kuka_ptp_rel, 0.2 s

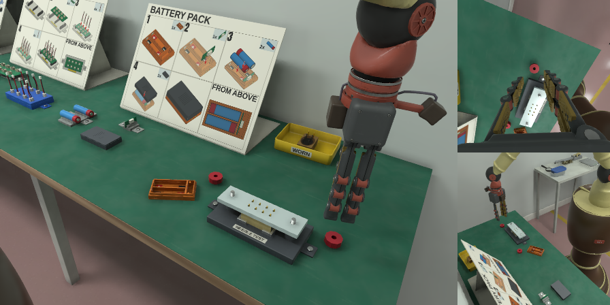R joints 82 28 29 79 0 44 -145, 121 -627 100, 0 1 -100, -89 45 0, 45. Torso joints 260. Base. Camera -232 -329 452, 80 -25 -55, -27 -96 4

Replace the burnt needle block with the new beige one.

PTP_REL {A1 0.39, A2 1.87, A3 0.17, A4 -1.27, A5 -0.07, A6 -0.69, A7 -2.76}
